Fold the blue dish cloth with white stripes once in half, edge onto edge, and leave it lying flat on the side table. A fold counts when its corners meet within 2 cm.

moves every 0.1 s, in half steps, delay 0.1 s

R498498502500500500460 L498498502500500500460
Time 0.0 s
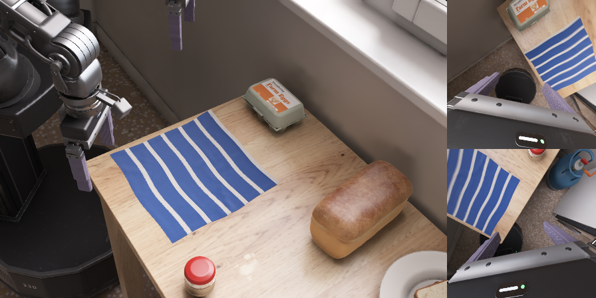C547 R443689415500600500480500402110e372589447 L481676508500600500480500402110e418589561

R509502497500504500460 L487502490498504500460
R526506492498512498460 L472508469498512498460
R543510486497520495500 L456516447499520496460
R555518482497524493460 L440524430497526495460
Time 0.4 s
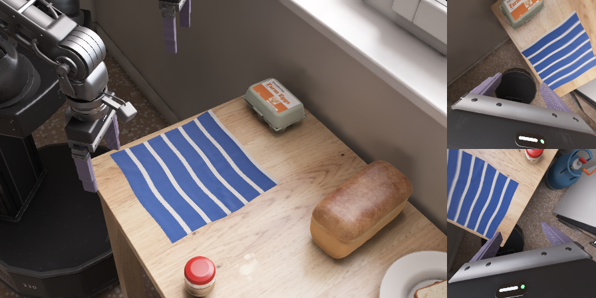C547 R447691414501600500474500404096e374590445 L477678503501600500474500404094e417589561

R562526477495528493460 L431532421495528493460
R566532476495532493460 L426542414495532493460
R566538476495534493460 L426554414495534493460
R564546477493534491461 L428564418495534493463
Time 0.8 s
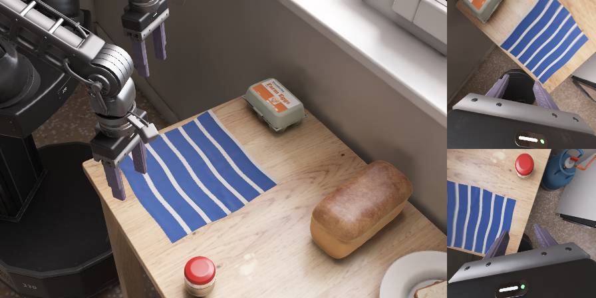C547 R462697408504600496453499412060e383595436 L462686485505600496452499412058e414589555

R558552481493534491500 L433572423495534493500
R551558482495534493500 L438582428493534495500
R545560485495532493500 L447586439493532495500
R534558487493530493500 L459584451495528495500
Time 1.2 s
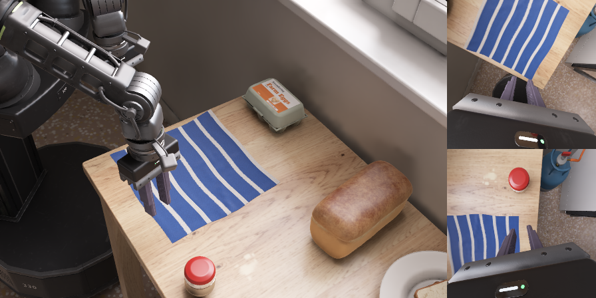C547 R474710403507599491431499427025e394603429 L448703468508599491431499427026e413593543

R526550492495526493500 L467576465495524495500
R517542495497520493500 L478566474495520495500
R511530496497514495500 L486548484496516497500
R506522499496510497500 L489534490498512498500
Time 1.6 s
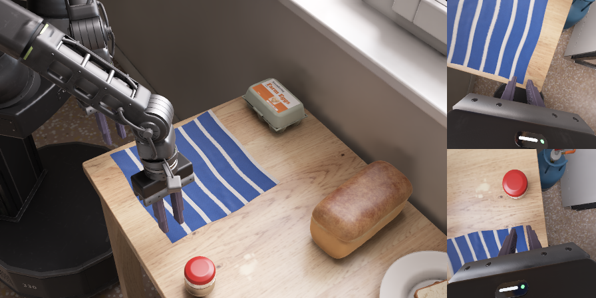C547 R479721401509599487419500441026e402608427 L442720460510599487420500440026e413598532

R504510501498506498500 L494518497498506498500
hold
R498498502 L500500502
hold
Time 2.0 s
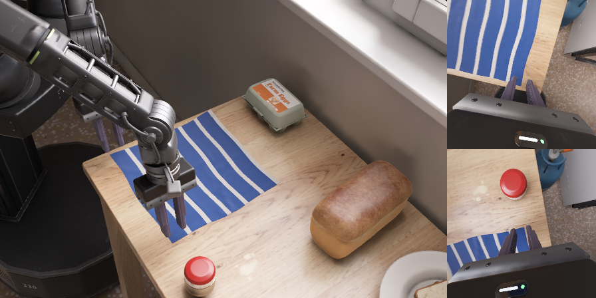C547 R480723401510598486417500444026e404610427 L441723459510599486417500444026e414600529

hold
hold
hold
R497496504 L497496504
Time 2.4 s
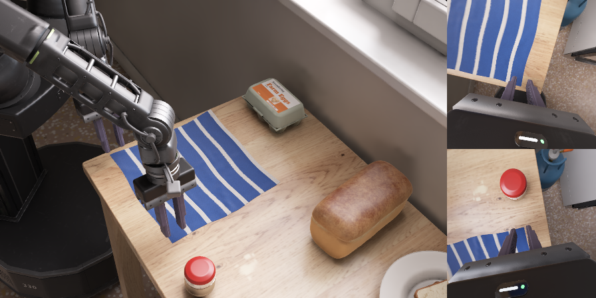C547 R480723401510598486417500444026e404610427 L441723459510599486417500444026e414600529

hold
hold
hold
R499512506 L501514504
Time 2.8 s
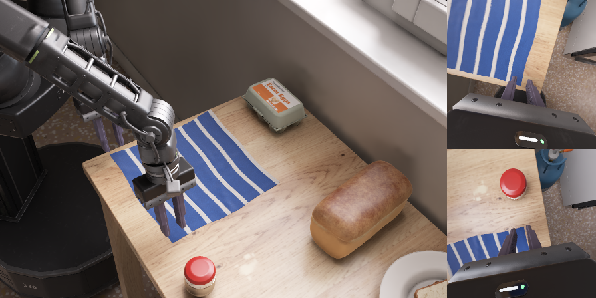C547 R480723401510598486417500444026e404610427 L441723459510599486417500444026e414600529

R501528508 L503530505
R501534506 L502536502
R499532504e510518487 L500534502
R498530502 L500528502
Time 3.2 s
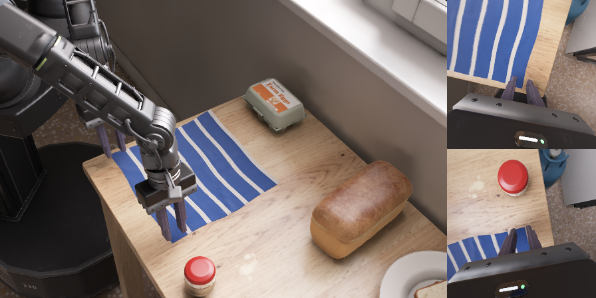C547 R481729402510598486417500444026e406612426 L441729459510599486417500444026e415603527

R498524502 L500524502
R500512502
L497502504
hold
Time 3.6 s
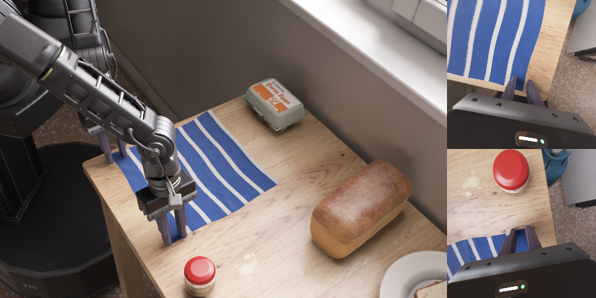C547 R481734402510598486417500444026e408614425 L442734459510599486417500444026e415605524

hold
R498498502
R498500502 L500502502
R498502502 L500504502
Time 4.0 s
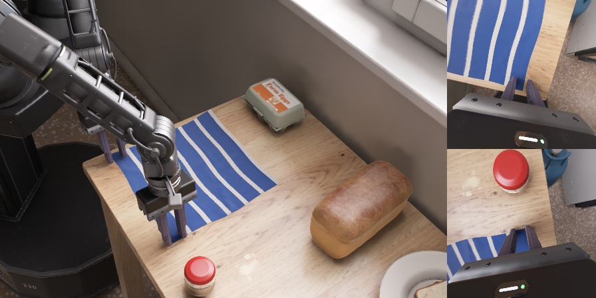C547 R481734402510598486417500444026e408614425 L441734459510599486417500444026e415605524

L500506502
R500500502 L498506502
R500502502
R500502502500500500496 L500506502500500500495
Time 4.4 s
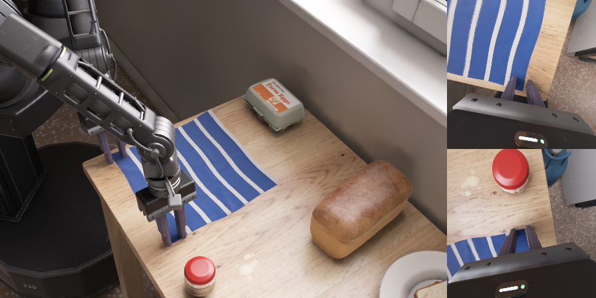C547 R480734402510598486417500444025e408615425 L441734459510599486417501444026e415605524

L502504502
R501502504500500500491 L503504505498500502491
R503502505 L503504505
R505502507500500500488 L503504507500500500487
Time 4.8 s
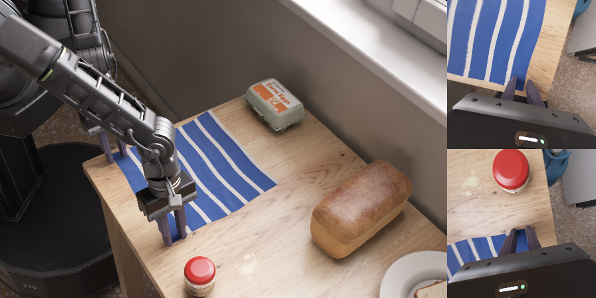C547 R481734403510598486417501444020e408615425 L442734460510598486418500443023e416605524

R501502504 L501504504
R501502504498500500497 L501504504500500500496
R503504505 L503504507
R503504505500500502495 L503504507500500502495
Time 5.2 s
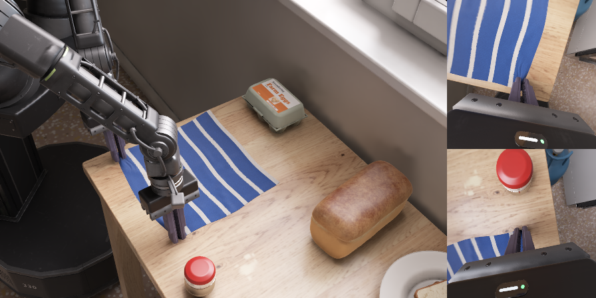C547 R482734403510598485417500444008e409615425 L443734460510598486418500443007e416605524

R505502507 L505502509
R505504507500500500500 L505504507500500500500
L503504507
hold
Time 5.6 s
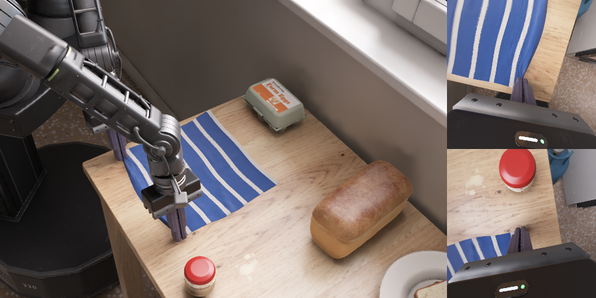C547 R483734404510598486417500444002e410616425 L444734461510598486418500443002e417605525

hold
R509488509 L508488511
R520470517498500500500 L519470519
R532448527494500497500 L532448527
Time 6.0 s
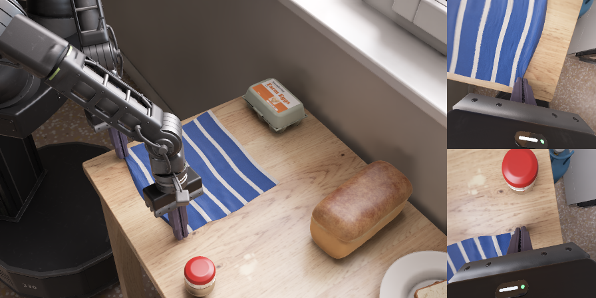C547 R485733405510598486417500444002e410616425 L446733462510599486418500443002e418605526

R541432535493500495500 L542434533
R550422540491500493500 L550426540
R560420544489500492500 L558424543
R567426549487500492500 L567430549
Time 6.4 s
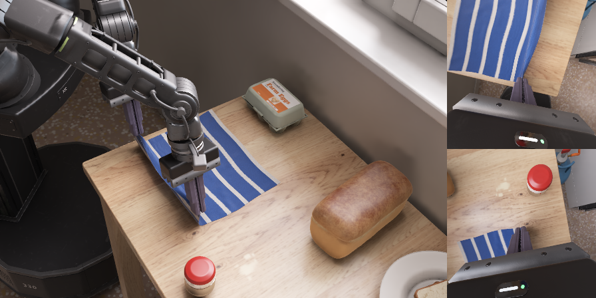C547 R495718412514597480417500444002e411611431 L456718469510598485418500443002e420598537

R573438554487500492500 L575440554
R580464561487500492500 L582466559
R583490563485500490500e557528539 L586494562
R582522561483500489500 L582524561
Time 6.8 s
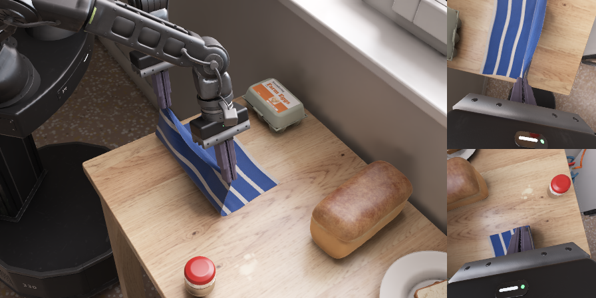C547 R512708425519594471417500444002e418610440 L473708481509599486417500444002e425595549

R576544556485500490500 L574546556
R565558549487498490500 L565560549
R554562541491498491500 L557564539
R543556533493500493500 L544556531
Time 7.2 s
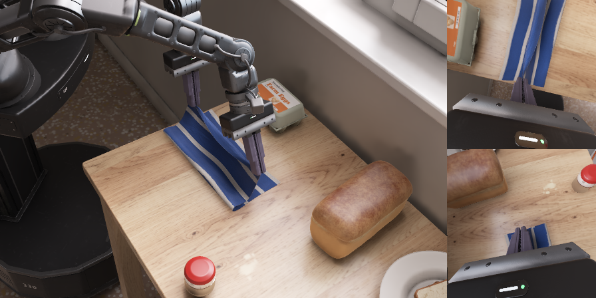C547 R528718436525589462417499444002e432621450 L489719493509599486417500444002e435600552

R533546525493500495500 L533546525
R522534517 L523532520
R514522512 L514524512
R507510507 L505512505
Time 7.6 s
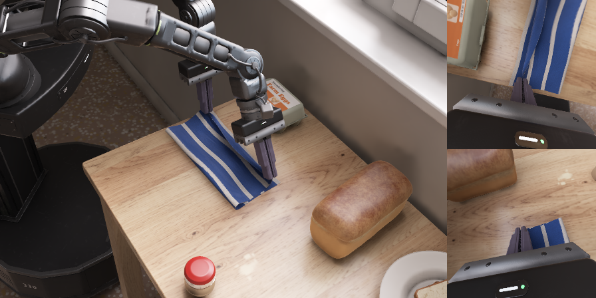C547 R535727441528587458417499444002e440630457 L496728498510599486418500443002e442606552

L500502502
hold
hold
hold
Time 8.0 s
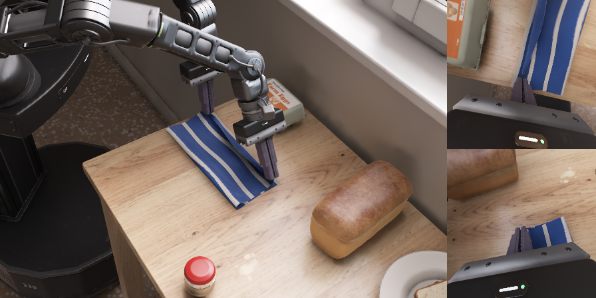C547 R535728442528587458417500443002e441632457 L497729498510599486418500443002e443607552

hold
R498498500 L498498500
R498498498
hold
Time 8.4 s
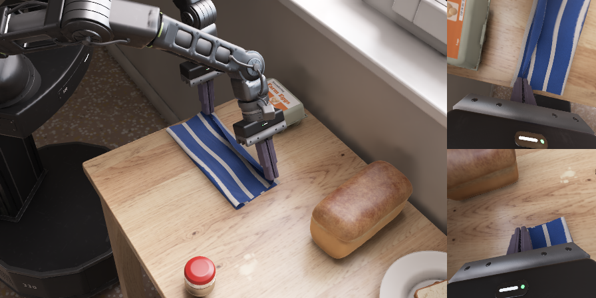C547 R535728442528587459417500443002e441632457 L497729498510599486418500443002e443607552

L498500500
hold
L498498500
hold
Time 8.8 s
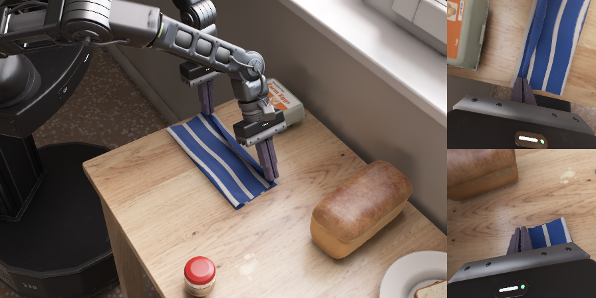C547 R535728441528587459417500444002e441632457 L497730498510599486418500443002e443607551

hold
hold
R509512507 L513512510500502500500
R518522513500502500522 L524522516500502500522
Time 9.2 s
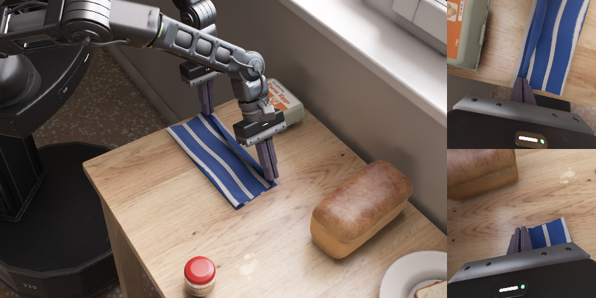C547 R536728441528587459417500444002e441632457 L497730498510599486417500444002e443607551

R513518510 L518516513
L503504505
R498496500500500498500
hold
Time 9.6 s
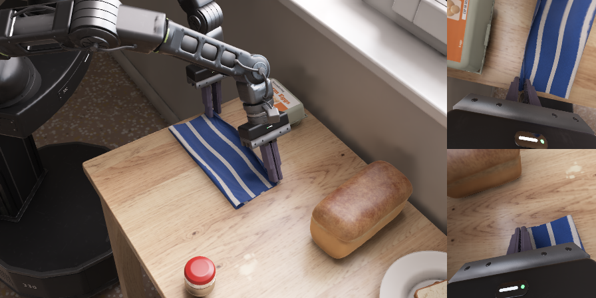C547 R538732443528587458417500444006e443637459 L500733500509599486417500444019e446610552

hold
hold
hold
R498500502
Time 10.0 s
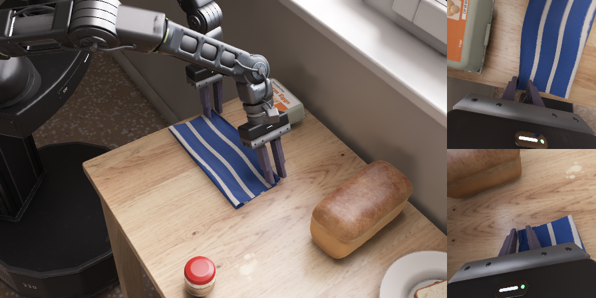C547 R538732443528587459417500444024e443636459 L500733500509599486417500444024e445609552

R503500505 L504500503
R509502507 L511502508
R520500515 L520502515
R527498520 L525500520
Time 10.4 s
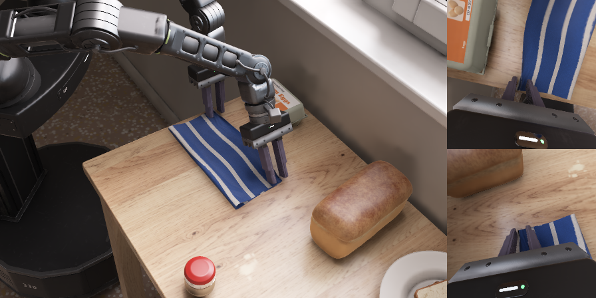C547 R540732444528587459417500444024e444638460 L502733501509599486417500444024e446610552

R523502520 L524502518
R516502513 L516502513
R507486505 L507488507
R498466502 L500468502
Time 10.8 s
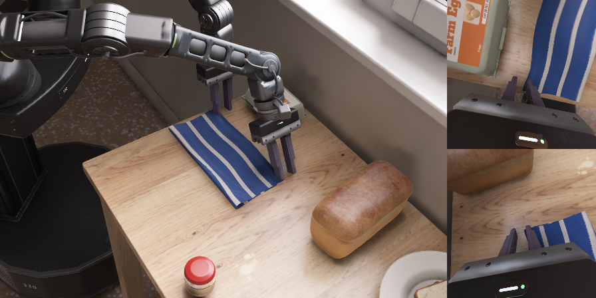C547 R545733447527587459417500444024e446645464 L507733504509599486417500444024e449612554

R486444498 L486444498
R473430492500500500514 L476428496500500500514
R457420487e466426469 L462420496
R445420488500500500526e457420465 L450422498500500500526
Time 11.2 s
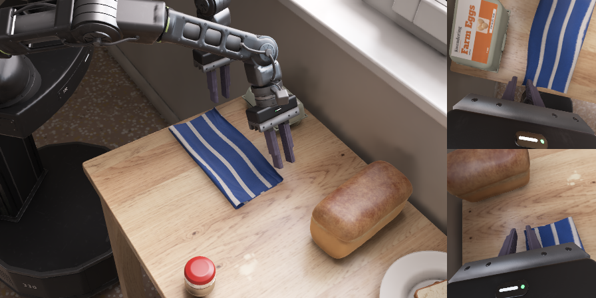C547 R541720446528587458417500444024e443636462 L503721504510598485417500444024e444606557

R445432490e458430473 L449434500
R454450495 L459452504
R474476498 L477476505
R492492499
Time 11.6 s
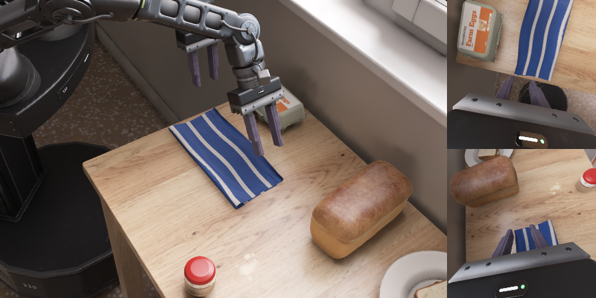C547 R531707444529586458417501444047e434620456 L494708504510598485417500444045e434597562

hold
hold
hold
hold
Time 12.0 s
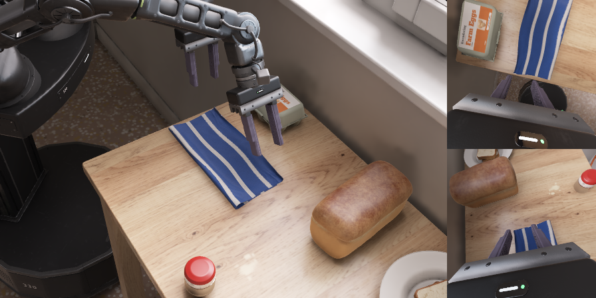C547 R531707444528587459417500444050e433619456 L494708504510598486417500444050e433597563

L498498500
hold
hold
hold
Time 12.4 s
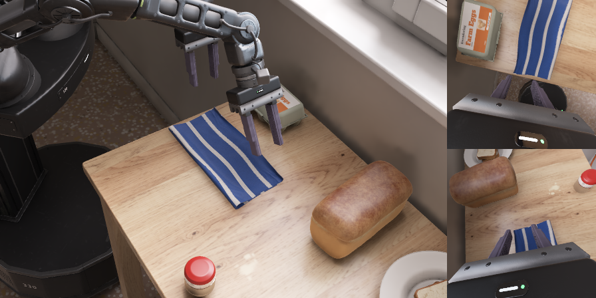C547 R531707444528587458417500444050e433619456 L494708504510598486417500444050e433597563

hold
hold
hold
hold
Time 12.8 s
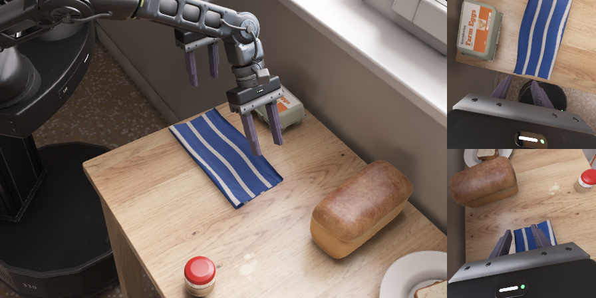C547 R531707444528587458417500444050e434619456 L494708504510598486417500444050e433597563

hold
hold
hold
hold
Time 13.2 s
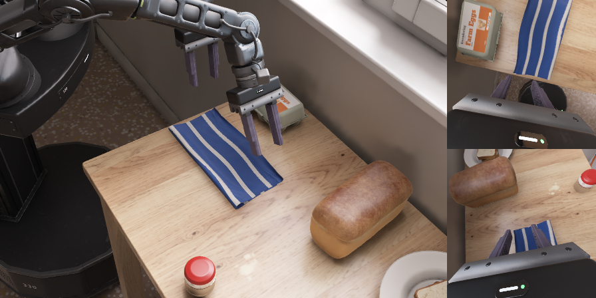C547 R531707444528587458417500444050e434619456 L494708504510598486417500444050e433597563

done
